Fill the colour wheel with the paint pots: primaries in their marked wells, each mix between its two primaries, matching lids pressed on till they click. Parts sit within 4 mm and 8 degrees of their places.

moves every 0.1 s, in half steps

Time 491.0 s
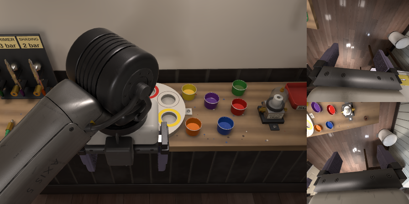C548 R593584352500600500600500500094e667552321 L491595303500600500600500500094e444576241

hold
hold
L501498503
L502494508501498503500
L505490516502494505500
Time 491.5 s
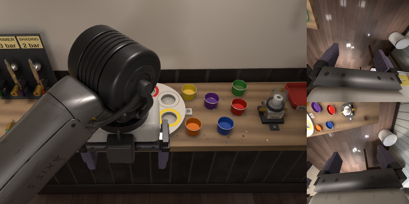C548 R593584352500600500600500500094e667552321 L491595304499600500600501501094e444575242

L510488524501494507500e507466525
L516488529500494509500e510462535
L523488536501494510500e514458545
L534488542502496508500e517456551
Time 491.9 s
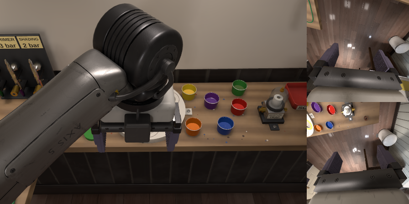C548 R593584352500600500600500500094e667552321 L494592310493600500600507505094e446566249

L543492550503498506500e523460561
L553498553502498505500e527466570
L563504554502500504500e532472578
L573510553502502501500e535484584
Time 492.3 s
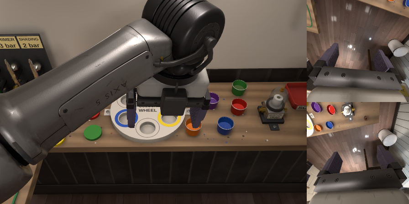C548 R593584352500600500600500500094e667552321 L506592322489599502599511506094e452559263

L582516551502504497500e538494583
L585522546501504494500e539504582
L584524538499504493500e541512578
L579526531498504492500e538518570
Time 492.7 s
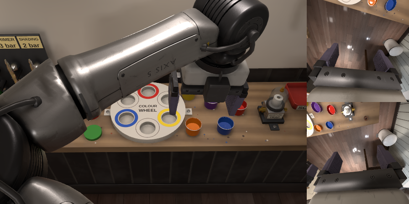C548 R593584352500600500600500500094e667552321 L524596331493600502600507504094e460559281

L574524524499504490500e535520559
L564520518499504490500e531522550
L550518512498504492500e521518535
L535514508498502495500e516516525
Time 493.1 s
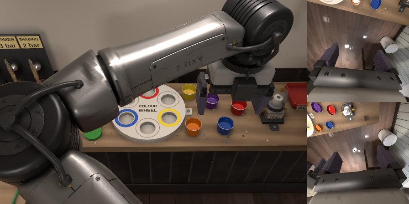C548 R593584352500600500600500500094e667552321 L536601334499600500600501501094e467563292

L519506504
L506502501499500497500
hold
L498500499500500500500
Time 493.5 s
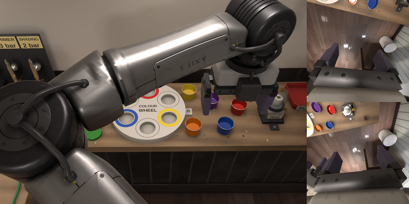C548 R593584352500600500600500500094e667552321 L538601335500600500600500501094e468564293

hold
R505500498
R518500492
R538500485
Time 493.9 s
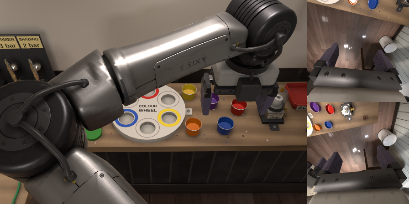C548 R594584352500600500600500500094e668552321 L538601335500600500600500501094e468564293

R564500476
R584500469
R597500463
R598500461
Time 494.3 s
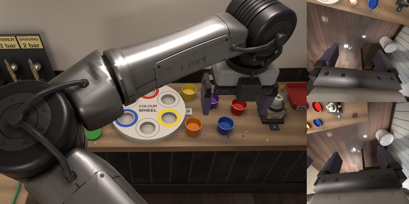C548 R613584345500600501600500500094e685553317 L538601335500600500600500501094e468564293

R595500462e592504460
R586500466e581502458
R568500474
R544500483
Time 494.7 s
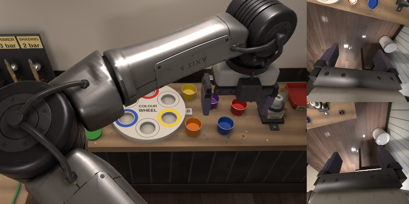C548 R628584339500600500600500500094e702554309 L538601334500600500600500501094e468564293

R520498493
hold
hold
hold
B502500500
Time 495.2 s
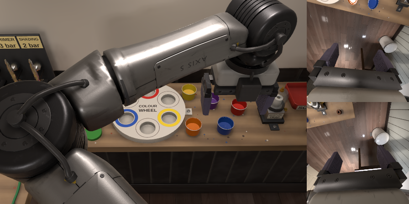C548 R630584338500600500600500500094e704555307 L538601335500600500600500501094e468564293

B510500501
B524500503
B540500505
B552500507
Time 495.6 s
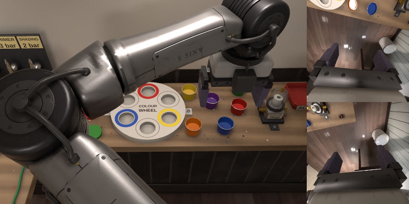C548 R629584346500600500600500501094e703555317 L537601342500600500600500502094e467564301

B559499507
B561499508
B558499507
B551499506
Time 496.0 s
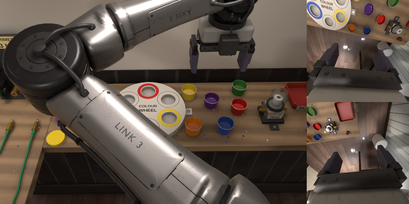C548 R627584373500600500600500503094e701555344 L534601367500600500600500504094e466564323

B540499505
B525499504
B510499502
hold
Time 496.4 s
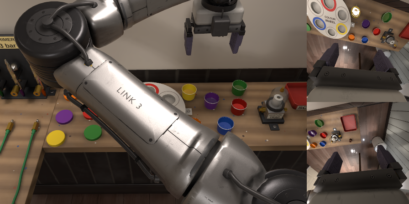C548 R625583385500600500600500504094e701555358 L533601378500600500600500505094e465564334

hold
hold
hold
hold
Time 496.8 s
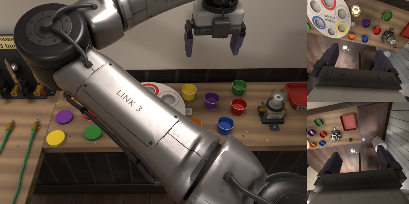C548 R625584384500600500600500504094e701555357 L533601377500600500600500505094e465564333

L503502499500500500462
L509512501500502500500
L522526502500506500500
L538546503500508500500
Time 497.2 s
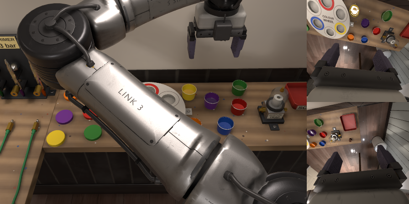C548 R625584384500600500600500504094e701555357 L534603377500600500600500504091e466565335

L553562505500510500500
L562576506500510500500
L564580507500510500500
L562584506500512500500e544530546
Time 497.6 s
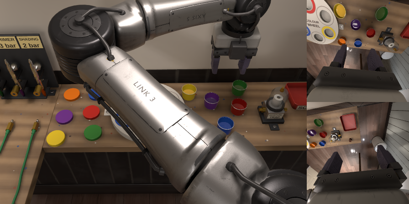C548 R625584384500600500600500504094e701555357 L547618379500600500600500496056e474571344

L560586506501512498500
L553588505501510498500
L543588503500510500500
L529578502500510500500
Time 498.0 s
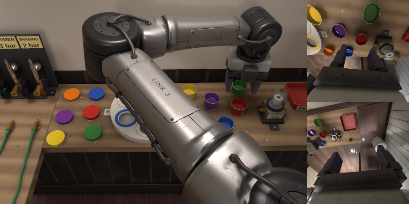C548 R625584384500600500600500504094e701555357 L558636380500600500599500488056e482580352

L515566502500508500500
L504544500
L500526500
L500516500
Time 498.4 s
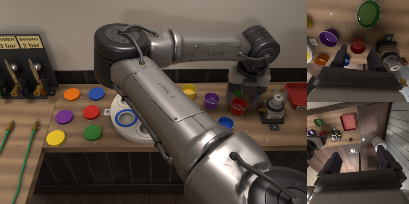C548 R625584384500600500600500504094e701555357 L560647380500600500599500485056e485585354

L500512500
L500506500
hold
hold
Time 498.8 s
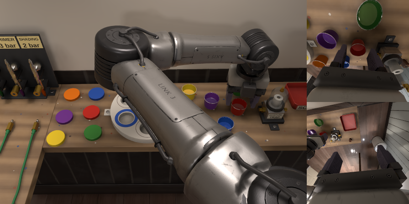C548 R625584384500600500600500504094e701555357 L560648380500600500599500485056e485586354

L500518500500500500493
L500534500500500500484e502514501
L501530498e503510502
hold
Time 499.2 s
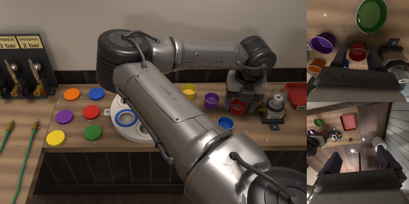C548 R626584384500600500600500504094e701555357 L561653380500600500599500485054e485588354

hold
hold
hold
hold
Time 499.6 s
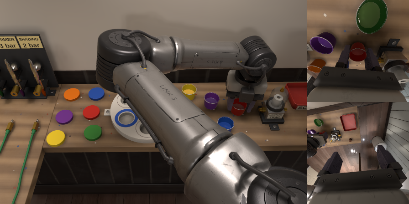C548 R625584384500600500600500504094e701555357 L560653380500600500599500485041e485588354

hold
L500480500
L497460501
L480446506
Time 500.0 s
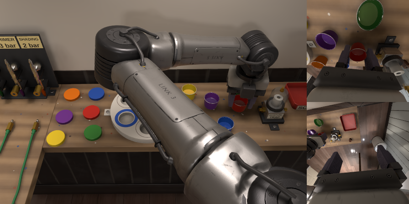C548 R626584384500600500600500504094e701555357 L560649380500600500599500485041e485586354

L458446511
L426460520
L402480526
L389494528
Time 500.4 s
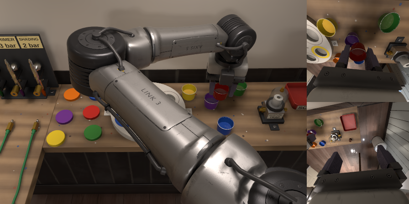C548 R625584384500600500600500504094e701555357 L543641384500600500599500485041e475582346

L387498526e442494443
L388500529e446496443
L387500531500500500500e456500449
L388502529e463502453
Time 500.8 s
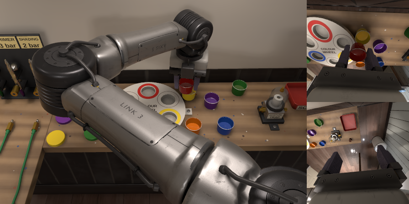C548 R625584384500600500600500504094e701554357 L520641390500600500599500485041e464582335

L388502529e466502456
L392508527e474504463
L402514526e480506471
L430526518e489510484
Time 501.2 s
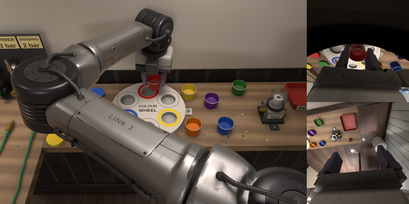C548 R625584384500600500600500504094e701555357 L498643396500600500599500485041e458583327

L461530509
L488524504
hold
hold
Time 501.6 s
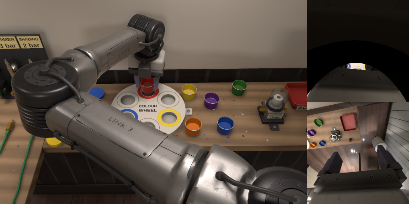C548 R625584384500600500600500504094e701554357 L495647397500600500599500485041e458584326

L500498500
hold
hold
hold
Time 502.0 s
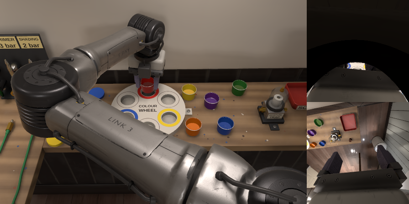C548 R625584384500600500600500504094e701555357 L495647397500600500599500485041e458584326

hold
hold
L500512500
L500524500
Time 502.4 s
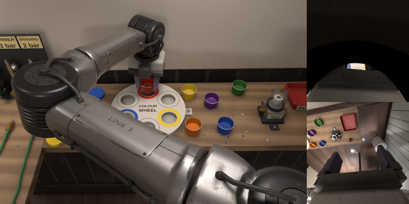C548 R625584384500600500600500504094e701555357 L495648397500600500599500485041e458585326

L501528498
L503522499500500500511
L500512500
hold
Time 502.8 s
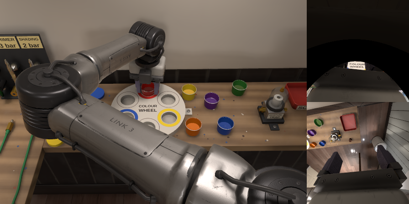C548 R625584384500600500600500504094e701555357 L496652397500600500599500485041e458586327

hold
L500500500
hold
hold
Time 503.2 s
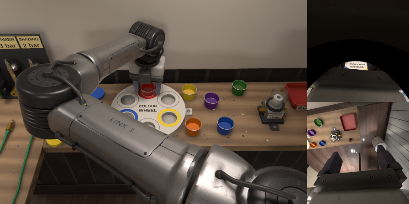C548 R625584384500600500600500504094e701555357 L495652397500600500599500485052e458586327

hold
L500484500500506500504
L504468500500512500500
L521460501500516500500
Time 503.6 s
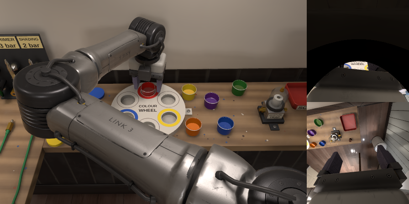C548 R625584384500600500600500504094e701554357 L496648397500600500598500479056e458585327

L542466500500518500500
L574478501500520500500
Re500502500 L596488501500520500500e531490545
L607496503500520500500e542490554
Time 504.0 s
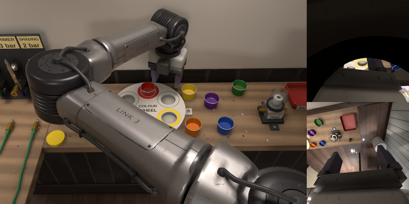C548 R625584384500600500600500504094e701555357 L512644397500600500594500466056e462583332

L602502502500518500500
L579508502498516499500
L552510499498514499500
L524514499
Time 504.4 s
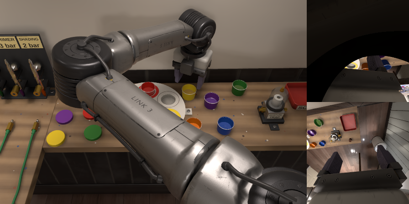C548 R625584384500600500600500504094e701555357 L527645397500600500590500456056e469583341

L508518498501504498500
L500518500
L499512502500500500500
L499506502
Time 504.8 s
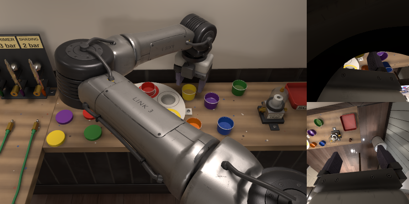C548 R625584384500600500600500504094e701555357 L527648397500600500589500455056e470585342

hold
hold
hold
hold
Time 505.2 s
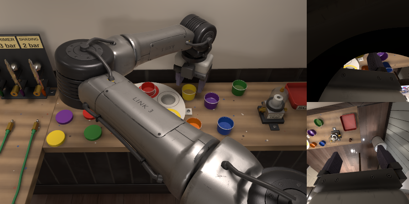C548 R625584384500600500600500504094e701555357 L527648397500600500589500455056e470585342

L501518498500500500493
L501534498500500500484
L501530498
L500510500
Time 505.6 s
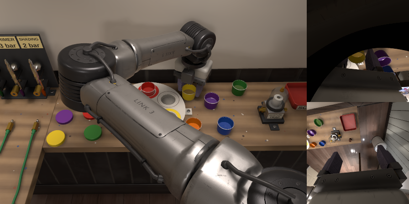C548 R626584384500600500600500504094e701555357 L527653397500600500589500455042e470587342

hold
hold
L500500500
hold
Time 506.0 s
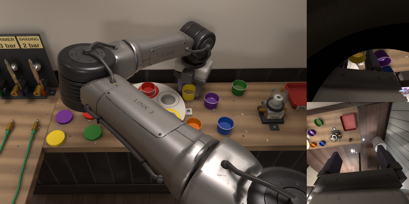C548 R625584384500600500600500504094e701555357 L527653397500600500589500455042e470587342

hold
L500482500500494500500
L498462496500488500500
L488446485500482500500
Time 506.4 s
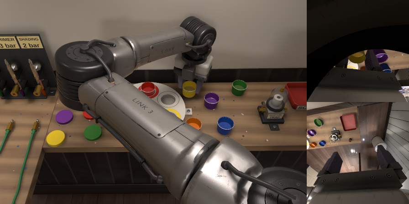C548 R626584384500600500600500504094e701555357 L527648396500600500592500460042e470586341

L477446469500480500500
L460460442500478500500
L447480422500478500500
L439500413500480500500e443498418
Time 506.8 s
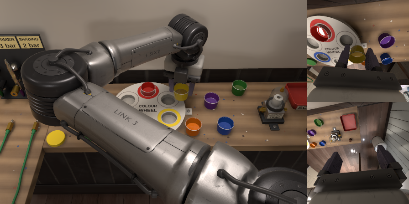C548 R625584384500600500600500504094e701555357 L518641384500600500597500475042e461583331

L445514419500482500500e451502420
L462526444500484500500e466504441
L480532468498490499500e483510471
L493520489e495508490
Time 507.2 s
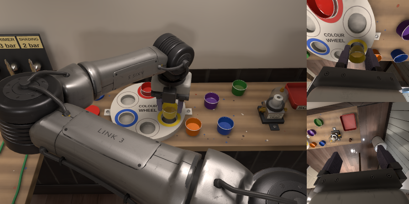C548 R625584384500600500600500504094e701555357 L511646373501600501599500484042e453583318

L498508496499498502500
hold
hold
hold
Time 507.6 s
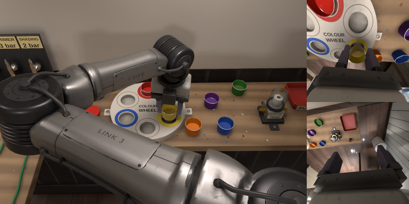C548 R625584384500600500600500504094e701555357 L511647373500600500599500485042e453584318

hold
hold
hold
L499512502
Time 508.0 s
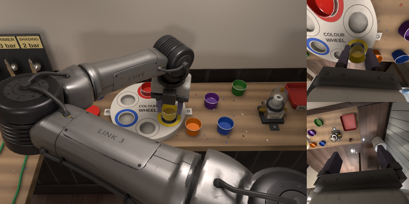C548 R625584384500600500600500504094e701555357 L511647373500600500599500485042e453584318

L499524502
L500528500
L503522499500500500510
L500512500
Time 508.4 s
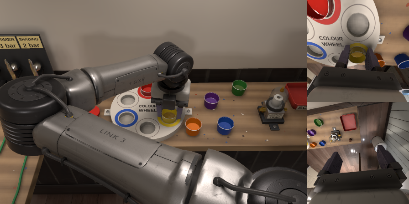C548 R625584384500600500600500504094e701555357 L511652373500600500599500485042e453586319

L500504500
hold
L500500500
hold
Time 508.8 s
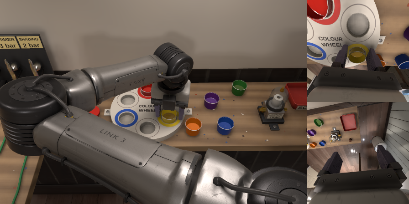C548 R625584384500600500600500504094e701555357 L511652373500600500599500485052e453586319

hold
hold
L500484500501496498504
L503470499501490498500
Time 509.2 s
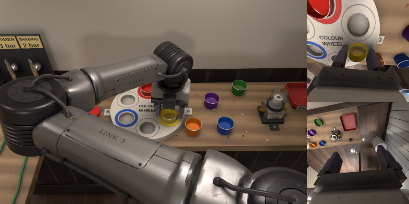C548 R626584384500600500600500504094e701555357 L511651373500600500599500486052e453586318

L514462497500484500500
L531466491499482502500
L561476486500482500500
L585486477500482500500
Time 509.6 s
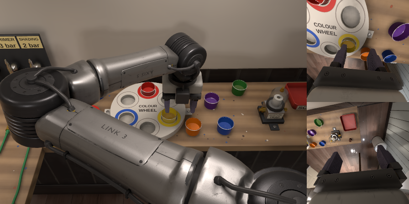C548 R625584384500600500600500504094e701555357 L520644371500600500600500499056e455584321

L597496473500480500500e538496561
L600498472500480500500e543498567
L596502475500482500500e549500566
L587504477498482499500e553506563
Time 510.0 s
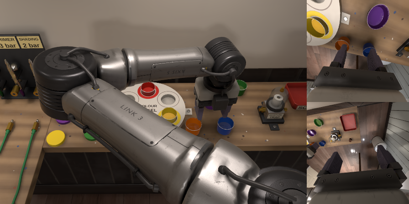C548 R625584384500600500600500504094e701555357 L537644366499600500599500512056e464584335

L568506481499484497500e542504547
L545510488501486498500
L520514494
L507518497
